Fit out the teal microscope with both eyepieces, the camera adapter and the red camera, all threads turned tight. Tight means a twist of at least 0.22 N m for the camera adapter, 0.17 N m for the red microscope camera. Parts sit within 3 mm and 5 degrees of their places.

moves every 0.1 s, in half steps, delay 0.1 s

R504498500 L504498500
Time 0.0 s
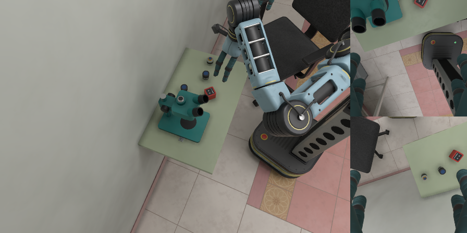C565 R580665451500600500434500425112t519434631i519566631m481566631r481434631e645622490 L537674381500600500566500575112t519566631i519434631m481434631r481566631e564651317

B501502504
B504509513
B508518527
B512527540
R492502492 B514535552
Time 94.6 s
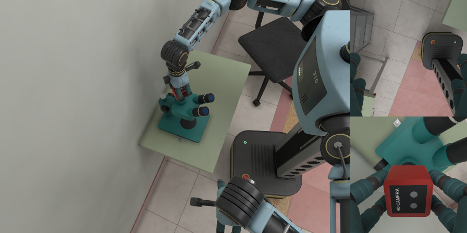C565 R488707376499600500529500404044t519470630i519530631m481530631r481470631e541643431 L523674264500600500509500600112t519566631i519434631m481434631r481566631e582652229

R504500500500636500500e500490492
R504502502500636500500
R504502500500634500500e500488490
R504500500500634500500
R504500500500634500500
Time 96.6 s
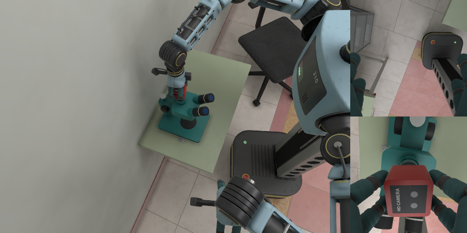C565 R488707375501600500532500595044t519470630i519530631m481530631r481470631e543632426 L523674264500600500509500600112t519566631i519434631m481434631r481566631e582652229

hold
R502498502500510500500
hold
hold
hold
Rt500507499i500488498m500488498r500512498
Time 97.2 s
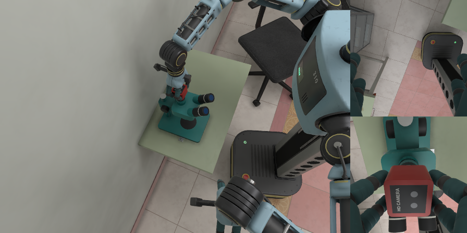C565 R488707375501600499543500590045t519470630i519531631m481531631r481470631e543631425 L523674264500600500509500600112t519566631i519434631m481434631r481566631e582652229

R502498500500498500500t500499500i500499500m500501500r500501500
R502500500500492500500t500498500i500502500m500502500r500498500
R504500500500484500500t500496500i500504500m500504500r500496500
R504500502500464500500t500490500i500509500m500509500r500490500
R502500502500442500500i500509500m500509500r500490500
R502500504500412500500m500506500r500493500
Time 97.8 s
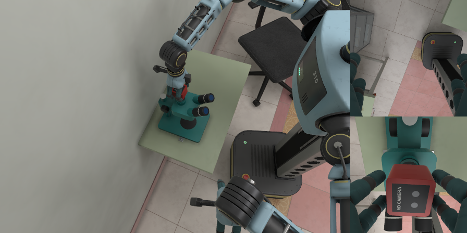C565 R488707375501600500522500598064t519460631i519540631m481540631r481460631e543632426 L523674264500600500509500600112t519566631i519434631m481434631r481566631e582652229

R502498502500390500500i500503500e496514502
R504498502500374500500t500500501
R504498502500368500500i500499500
R504500502500366500500e496516504
R502500502498366500500
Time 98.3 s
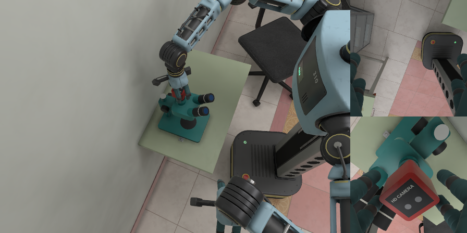C565 R488707375501600501445500584066t519459631i519541631m481541631r481459631e542635427 L523674264500600500509500600112t519566631i519434631m481434631r481566631e582652229

R502498502498366500500
R502498502500366500500e498512502
R504500502500366500500
R504500502500366500500
R504500502500366500500e496514502
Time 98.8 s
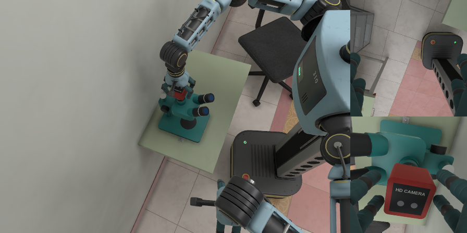C565 R488707375500600501400500503066t519459631i519541631m481541631r481459631e542638428 L523674264500600500509500600112t519566631i519434631m481434631r481566631e582652229

R502498502500364500500
R502498502500364500500
R502498502500364500500e498508500
R504500502500366500500
R504500502500366500500
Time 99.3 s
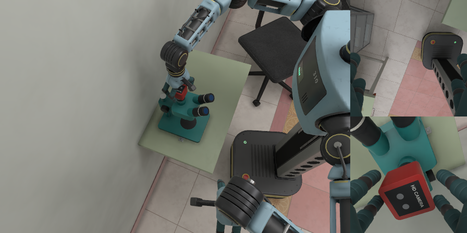C565 R488707375499600500448500414065t519459631i519541631m481541631r481459631e542640430 L523674264500600500509500600112t519566631i519434631m481434631r481566631e582652229

R504500502500366500500
R502500502500366500500e498514502
R502498502500366500500
R502498502500366500500
R502498502500366500500e498508498
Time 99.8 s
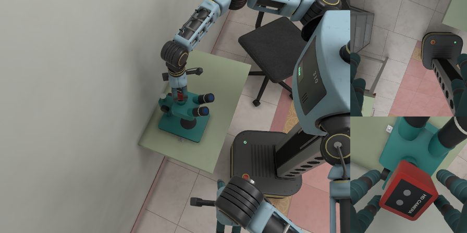C565 R488707375499600499531500405065t519459631i519541631m481541631r481459631e541643431 L523674264500600500509500600112t519566631i519434631m481434631r481566631e582652229

R502498502500368500500
R504500502500386500500
R504500502500408500500
R504500502500444500500
hold
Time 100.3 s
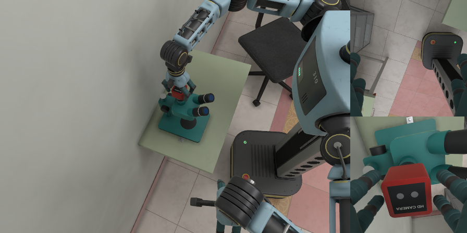C565 R488707375500600499588500453065t519459631i519541631m481541631r481459631e541645431 L523674264500600500509500600112t519566631i519434631m481434631r481566631e582652229

hold
R502498502500498502500
hold
hold
hold
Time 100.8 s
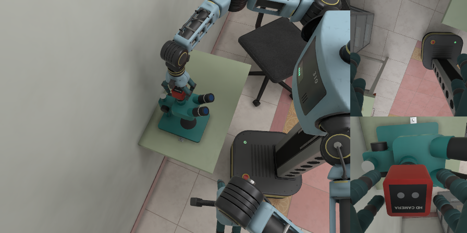C565 R488707375499600499590500457065t519459631i519541631m481541631r481459631e541645431 L523674264500600500509500600112t519566631i519434631m481434631r481566631e582652229

hold
hold
R504500502
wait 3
R502498502500502500500t500505500i500494500m500494500r500506500
Rt500502500i500497500m500497500r500503500
R502498502500506500500t500509499i500486499m500486499r500514499
R504498502500512500500t500505500i500495500m500495500r500505500
R504498502500530500500t500505500i500495500m500495500r500505500e500492496
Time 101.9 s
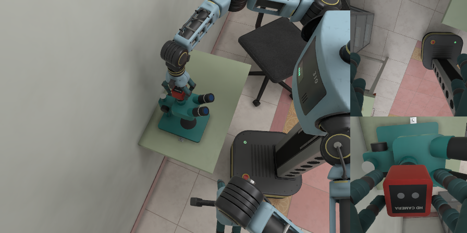C565 R488707375499600499589500454049t519466631i519532631m481532631r481468631e541645431 L523674264500600500509500600112t519566631i519434631m481434631r481566631e582652229

R504498502500552500500t500502500i500497500m500496500r500503500
R502498502500584500500t500511498i500484497m500483497r500517497
R504498502500610500500t500519495i500472492m500471491r500528491e500494496
R504498502500626500500t500522494i500468489m500466488r500533488
R504498502500632500500i500470489m500468488r500531488e500490494
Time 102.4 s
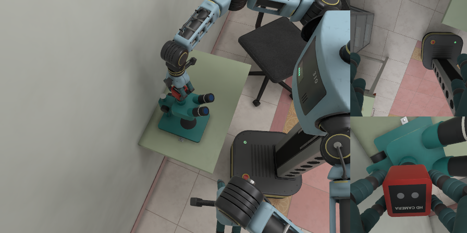C565 R488707375499600500556500417044t519469631i519529631m481531631r481470631e541643431 L523674264500600500509500600112t519566631i519434631m481434631r481566631e582652229

R504498502500634500500t500519495i500472490m500470490r500529490
R504498502500636502500t500517495i500474491m500472491r500527491e498486490
R504498502500636502500t500516496i500475492m500473492r500526492
R504498502500636500500i500476492m500474492r500525492
R504498502500636500500e499490488
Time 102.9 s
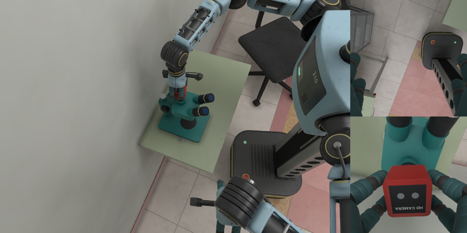C565 R488707375499600500465500406044t519469630i519529631m481530631r481470631e542641430 L523674264500600500509500600112t519566631i519434631m481434631r481566631e583652229

R504498502500636500500
R504498502500636500500
R504498502500634500500e500488490
R504498502500634500500
R504498502500634500500
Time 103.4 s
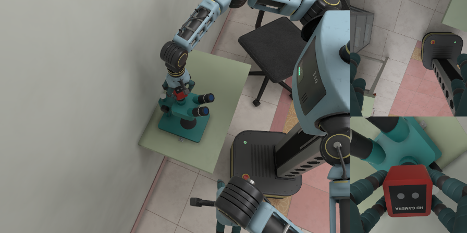C565 R488707376500600501403500476044t519469630i519529631m481531631r481470631e542638429 L523674264500600500509500600112t519566631i519434631m481434631r481566631e582652229

R504498502500636500500e500490490
R504498502500636500500
R504498502500636500500
R504498502500636500500e500488490
R504498502500634500500
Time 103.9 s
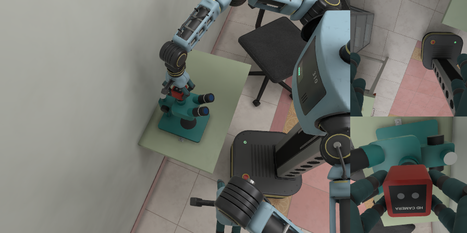C565 R488707376501600501425500566044t519469630i519529631m481531631r481470631e542636428 L523674264500600500509500600112t519566631i519434631m481434631r481566631e582652229

R504498502500634500500
R504498502500634502500i500475492m500473491r500526492e502484490
R504498502500632502500
R504498502500616500500
R504498502500592500500
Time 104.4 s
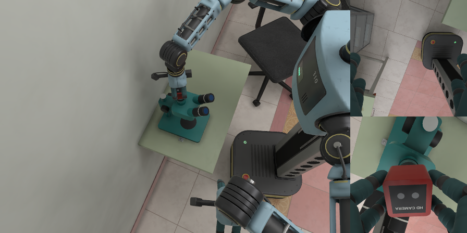C565 R488707376501600500518500598044t519469630i519529631m481531631r481470631e543633426 L523674264500600500509500600112t519566631i519434631m481434631r481566631e582652229

R502498502500556500500
R504498502500528500500
hold
hold
hold
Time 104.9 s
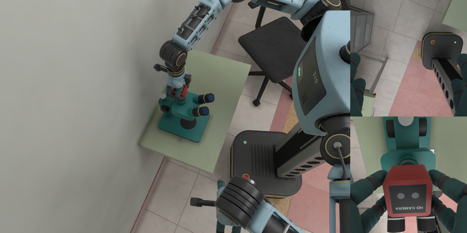C565 R488707376501600499542500591044t519469630i519529631m481530631r481470631e543632426 L523674264500600500509500600112t519566631i519434631m481434631r481566631e582652229

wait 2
Rt500508499i500487497m500486497r500513497
R502498502500498500500t500499500i500499500m500501500r500501500
R502498502500492500500t500498500i500502500m500502500r500498500
R502498502500484500500t500496500i500504500m500504500r500496500e498498492
R504498502500464500500t500491500i500511500m500509500r500490500
R504498502500442500500i500512500m500509500r500489500
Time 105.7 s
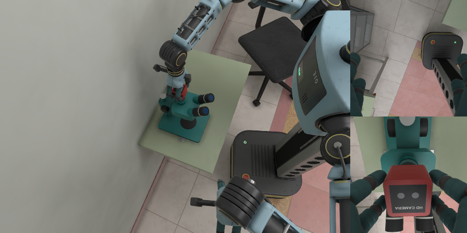C565 R488707376501600500535500594054t519464631i519534631m481535631r481465631e543632426 L523674264500600500509500600112t519566631i519434631m481434631r481566631e582652229

R504500502500414500500t500495500i500508500m500506500r500493500
R502500502500390500500i500503500
R502500502500374500500e496518504
R502498502498368500500
R502498502498366500500e498512504
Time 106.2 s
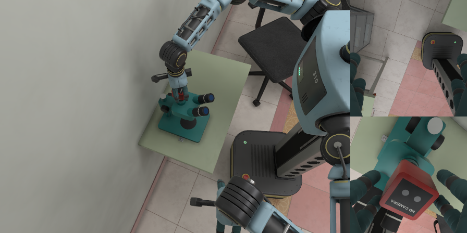C565 R489707376501600501461500592066t519459631i519541631m481541631r481459631e542635427 L523674264500600500509500600112t519566631i519434631m481434631r481566631e582652229

R502500502498366500500
R502498502500364500500
R504500502500364500500e496516502
R504500502500366500500
R504500502500366500500
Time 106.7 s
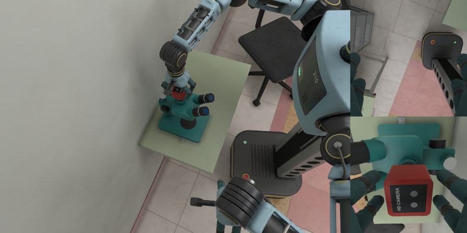C565 R488707376501600501402500521066t519459631i519541631m481541631r481459631e542638428 L523674264500600500509500600112t519566631i519434631m481434631r481566631e582652229

R502498502500366500500e498510502
R502500502500366500500
R502498500500366500500
R504500500500366500500e498512502
R504500502500364500500
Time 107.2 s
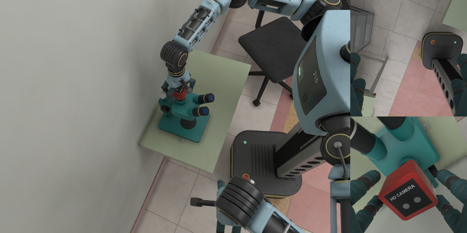C565 R488707375499600501427500432066t519459631i519541631m481541631r481459631e542640430 L523674264500600500509500600112t519566631i519434631m481434631r481566631e583651229

R504498502500364500500
R502498502500366500500e498508500
R502498502500366500500
R502500502500366500500
R504500502500366500500
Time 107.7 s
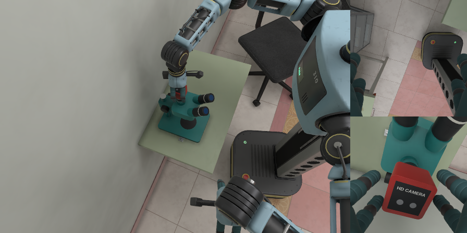C565 R488707375499600500514500401066t519459631i519541631m481541631r481459631e542642431 L523674264500600500509500600112t519566631i519434631m481434631r481566631e582652229

R504500502500366500500e498510500
R502498502500368500500
R502498502500386500500
R502498502500408500500
R504500502500444500500
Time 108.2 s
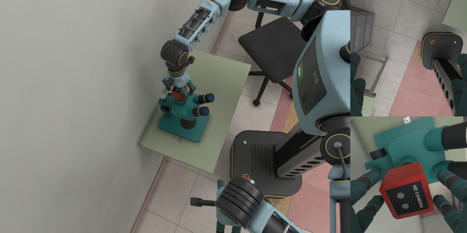C565 R488707375500600499585500447066t519459631i519542631m481541631r481459631e541644431 L523674264500600500509500600112t519566631i519434631m481434631r481566631e582652229

hold
hold
R502498502
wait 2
Rt500512500i500488500m500489500r500512500
R502498502500502500500t500506500i500491500m500492500r500508500
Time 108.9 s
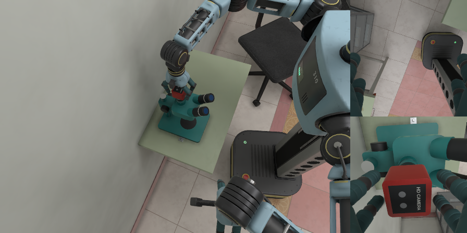C565 R488707375500600499590500457066t519459631i519541631m481540631r481459631e541645432 L523674264500600500509500600112t519566631i519434631m481434631r481566631e582652229

R502498502500506500500i500496500m500496500r500504500
R502498502500512500500t500505500i500495500m500495500r500505500
R502498502500530500500t500507500i500491499m500491499r500509499e500494496
R502500502500552502500t500515497i500478495m500478495r500522495
R504500502500584502500t500521494i500469489m500467488r500531489
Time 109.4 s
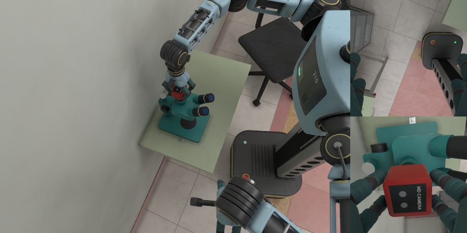C565 R488707376500600499586500449046t519468631i519531631m481532631r481470631e541644431 L523674264500600500509500600112t519566631i519434631m481434631r481566631e582652229

R504500502500610500500t500521494i500469489m500466488e500488494
R504498502500626500500t500519494i500471490m500468489r500528490
R502498502500632500500t500518495i500473491m500471490r500526491
R502498502500634500500t500517496i500474492m500472491r500525492
R504498502500636500500i500475492e498490490
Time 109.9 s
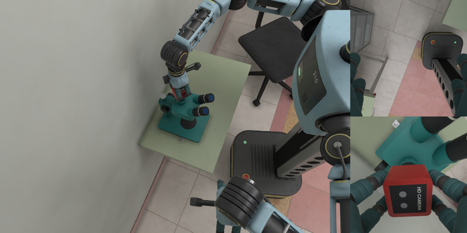C565 R488707376499600500523500403044t519469630i519529631m481531631r481471631e541642431 L523674264500600500509500600112t519566631i519434631m481434631r481566631e583652229

R504498502500636500500
R502498500500636500500
R502498500500636502500
R502498502500636502500e500490492
R502498502500636500500
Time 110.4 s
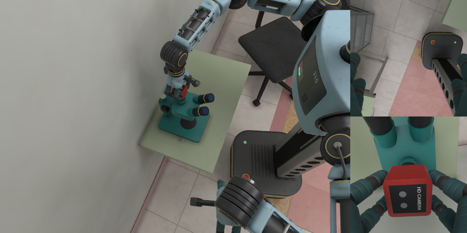C565 R488707376499600501433500426044t519469630i519529631m481531631r481471631e542641430 L523674264500600500509500600112t519566631i519434631m481434631r481566631e582652229

R502498502500636500500e501484488
R502498502500636500500
R502498502500636500500
R502498502500636500500e500492492
R502498502500636500500
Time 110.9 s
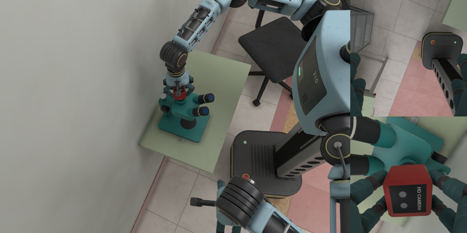C565 R488707376501600501401501513044t519469630i519529631m481531631r481471631e542638428 L523674264500600500509500600112t519566631i519434631m481434631r481566631e582652229

R502498502500636502500e502484492
R502498502500636502500
R502498502500636502500
R502498502500636500500e502486490
R502498502500636500500
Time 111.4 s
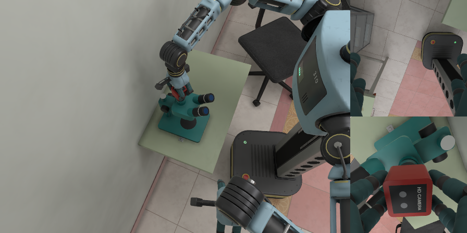C565 R488707375501600500464500593044t519469630i519529631m481531631r481471631e542635427 L523674264500600500509500600112t519566631i519434631m481434631r481566631e582652229

R502498502500632500500
R502498502500614500500e502486490
R502498502500590500500
R502498502500556500500
hold
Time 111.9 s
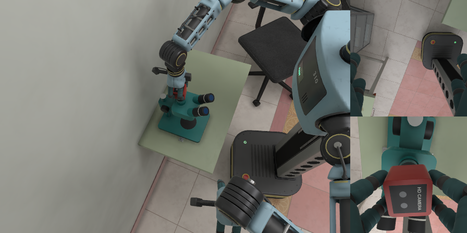C565 R488707375501600499535500594044t519469630i519529631m481531631r481471631e543632426 L523674264500600500509500600112t519566631i519434631m481434631r481566631e582652229

R502498502500510500500
hold
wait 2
Rt500509498i500487497m500485497r500513497
R502498502500496500500t500499500i500499500m500501500r500500501
R502498502500492500500t500498500i500502500m500502500r500498500
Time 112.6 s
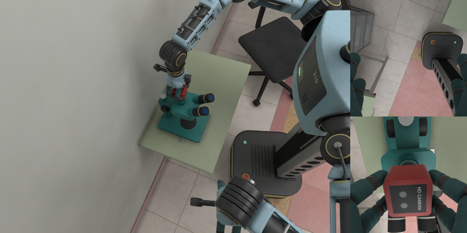C565 R488707375501600499542500591046t519468630i519530631m481532631r481470631e543632426 L523674264500600500509500600112t519566631i519434631m481434631r481566631e582652229

R502498502500484500500t500496500i500504500m500504500r500496500
R504498502500466500500t500491500i500510500m500509500r500490499
R504500502500442500500i500511500r500489500
R504500502500412500500i500508500m500506500r500492500e498510502
R504500502500388500500i500503500m500502500r500497500
